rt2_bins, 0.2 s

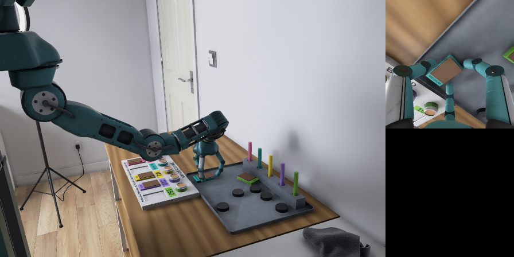R 596 148 26, 0 0 -100, 31 -95 0, 66, tips 0 -41 153, 35 20 153, -36 21 152. Base. Camera 170 -941 618, 31 89 -32, 94 -34 -6

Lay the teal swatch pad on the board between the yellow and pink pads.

0 128 128 125 128 128 128 142 128 128 128 128 128 128 128 128 128 128 128 128
